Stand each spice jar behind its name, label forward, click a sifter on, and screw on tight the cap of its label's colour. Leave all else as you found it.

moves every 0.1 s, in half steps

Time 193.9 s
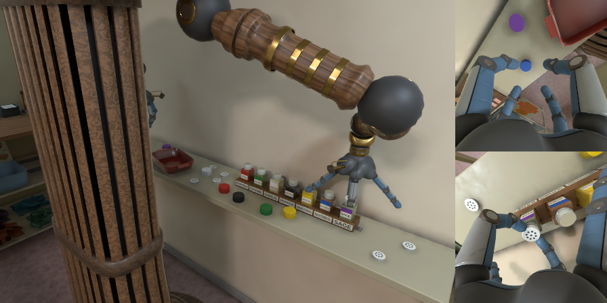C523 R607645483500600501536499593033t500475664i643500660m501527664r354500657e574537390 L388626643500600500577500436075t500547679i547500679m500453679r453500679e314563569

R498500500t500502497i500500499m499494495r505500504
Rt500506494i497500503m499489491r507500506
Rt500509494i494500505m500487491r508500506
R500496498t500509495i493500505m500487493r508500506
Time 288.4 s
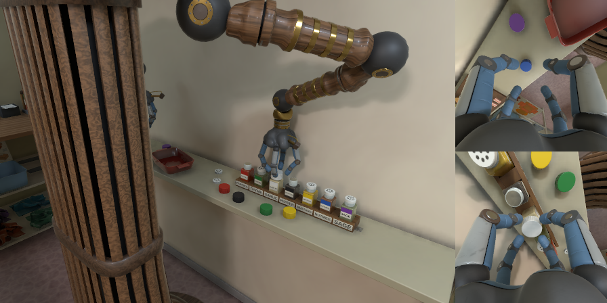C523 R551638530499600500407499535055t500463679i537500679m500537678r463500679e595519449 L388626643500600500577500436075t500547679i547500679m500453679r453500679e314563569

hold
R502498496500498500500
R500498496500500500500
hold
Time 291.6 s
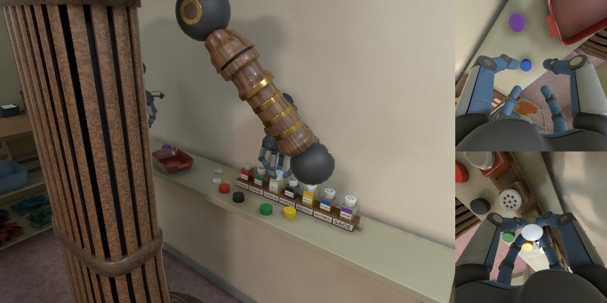C523 R550642531500600500587500450040t500474678i529497678m503533678r471502677e553584427 L388626643500600500577500436075t500547679i547500679m500453679r453500679e314563569

R502502496500560498500i475504487r524498488
R504502497500534498500i474509487m491476488r522494489
Ri474512487m487476488r522490489
Ri475515487m485476488r522487488
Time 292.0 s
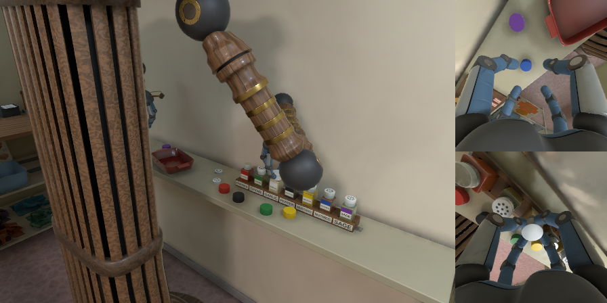C523 R550642531500600500575500434039t500473678i528493678m507532677r471506677e547589428 L388626643500600500577500436075t500547679i547500679m500453679r453500679e314563569

hold
Rt500512494i480508490m493481491r519494491
R503500494t500504498i494504498m496494498r507496498
R503498494t500499500i501500500m500501500r500501500
R502496496500504500500t500499500i501501500r499500500
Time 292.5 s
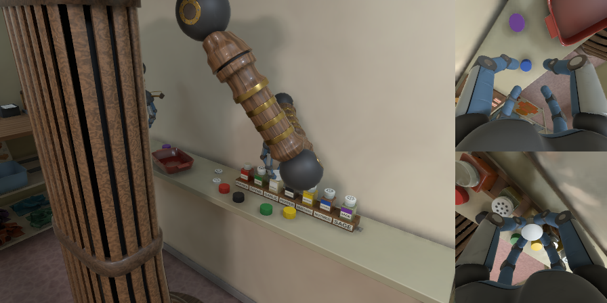C523 R550642531500600500575500434042t500472678i529491678m508533678r470506678e547589428 L388626643500600500577500436075t500547679i547500679m500453679r453500679e314563569

R502494496t500499500i502501500m500502500r499500500
R498488498t500498500i502501500m500502500r499499500
R493480495t500493500i506503500m498506500r495498500e512492503
R475464487t500491500i508505500m496508500r491495499e533476496
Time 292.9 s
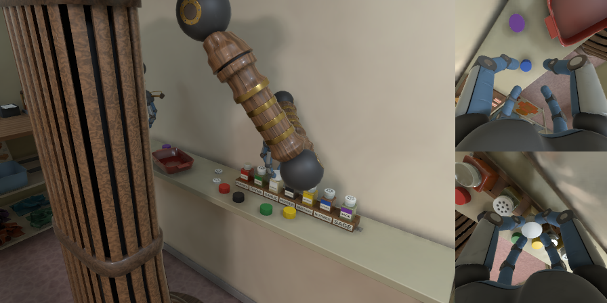C523 R550639530500600500574500433049t500468678i533493678m507536678r467506678e548588428 L388626643500600500577500436075t500547679i547500679m500453679r453500679e314563569

R458454479i507506500m495505500r493495500e550462490
R445464471i504504501m495501501e540466487
R439480468t500498501i502503501r499498501e514486488
R455490476
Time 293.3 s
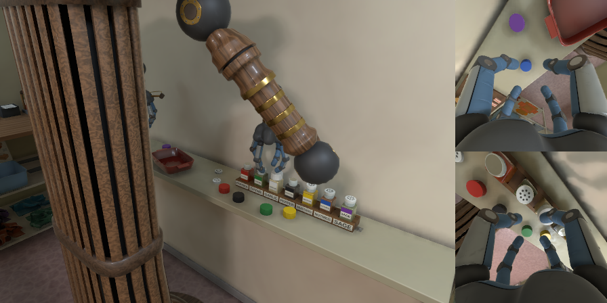C523 R538632525501600500574499433060t500461679i539499679m501541679r460501678e555582425 L388626643500600500577500436075t500547679i547500679m500453679r453500679e314563569

R475496487t500499500m499499500
R491500495
hold
hold
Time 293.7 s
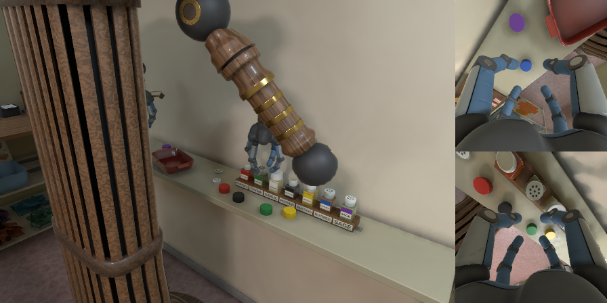C523 R535631524500600500574500433061t500460679i540500679m500540679r460500679e554583424 L388626643500600500577500436075t500547679i547500679m500453679r453500679e314563569

hold
R499498496i501500500r499500500
Rt500490503i516500504m500510503r485500504
Rt500469506i548500505m500532506r452500506
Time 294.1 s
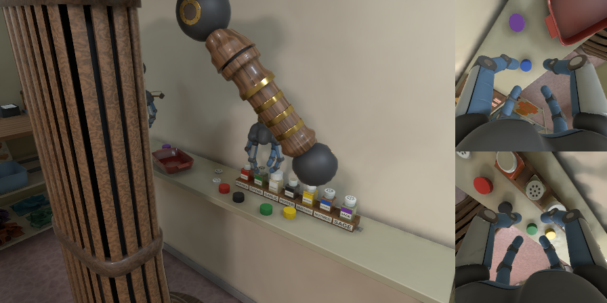C523 R535631524500600500574500433065t500457680i544500680m500542680r456500680e554583424 L388626643500600500577500436075t500547679i547500679m500453679r453500679e314563569

Rt500447504i579500494m500554503r421500494
Rt500448498i583500477m500556497r417500477
Rt500464494i557500475m500539494r444500475
Rt500482495
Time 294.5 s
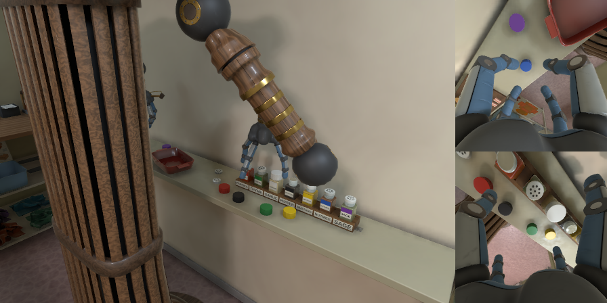C523 R535631524500600500574500433187t500397681i635500667m500603681r365500667e554583424 L388626643500600500577500436075t500547679i547500679m500453679r453500679e314563569

Ri511500491r489500491
hold
hold
R493500505500496500500t500507500m500497500
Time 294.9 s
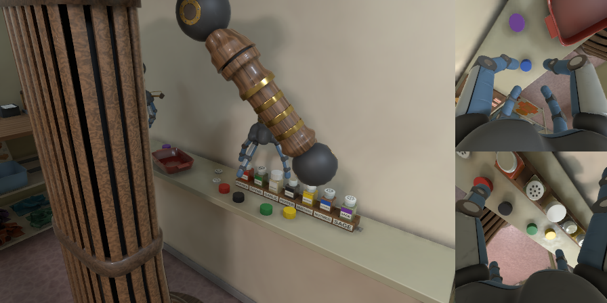C523 R535631524500600500574500433195t500390679i645500658m500610679r355500658e554583424 L388626643500600500577500436075t500547679i547500679m500453679r453500679e314563569

R484500512500490500500t500513500m500492500
R475500521500486500500t500512500m500489500
R471500527500482500500t500508499m500490499
R464498534500478500500t500505499m500490499
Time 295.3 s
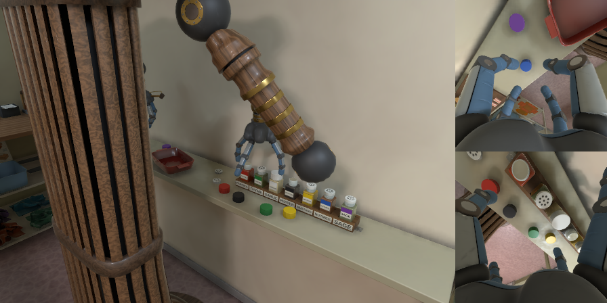C523 R530631529500600499581499441174t500404679i646500658m500598679r354500658e555584431 L388626643500600500577500436075t500547679i547500679m500453679r453500679e314563569

R459498537502476500500t500504500m500490500e515494556
R455500541502474500500t500505500m500488500e538472565
R454500545502472500500t500507500m500488500e539468573
R454498547502470500500t500508500m500489500e519482573
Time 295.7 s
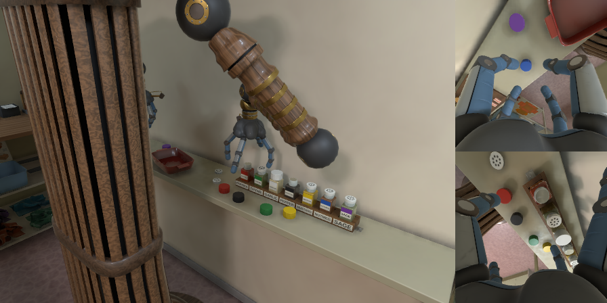C523 R520631539501600499591499459153t500411679i646500658m500584679r354500658e561580446 L388626643500600500577500436075t500547679i547500679m500453679r453500679e314563569

R452498544502472500500t500508500m500488500e503494571
R452498544502472500500t500507500m500488500e507486571
R454500545502472500500t500507500m500488500e522464579
R456500547502472502500t500508500m500488500e516464579
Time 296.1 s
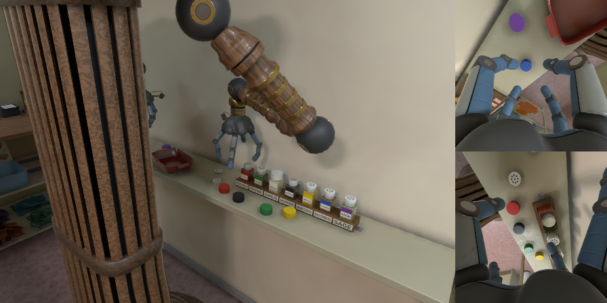C523 R509631550501600499598499480129t500421679i646500658m500569679r354500658e564575463 L388626643500600500577500436075t500547679i547500679m500453679r453500679e314563569

R456502547502472502500t500509500m500488500e499480572
R454504545502472502500t500508500m500488500e489488569
R454504547502472500500t500511500m500488500e485488569
R456502547502472500500t500512500m500488500e481486568
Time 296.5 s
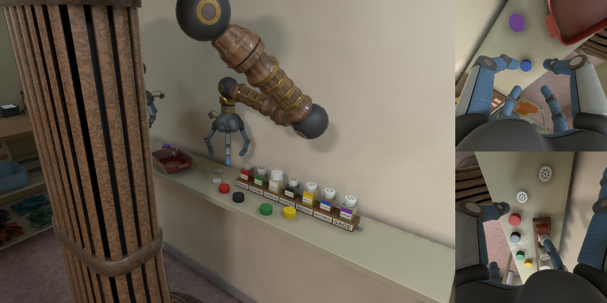C523 R499632561501600499600499503103t500432679i646500658m500555679r354500658e562571479 L388626643500600500577500436075t500547679i547500679m500453679r453500679e314563569

R456504547502472500500t500512500m500488495e482486566
R458504545502472500500t500512500m500488490e480486564
R461504541502474502500t500512500m500490489e479486558
R465502538502478502500t500512497e480486550
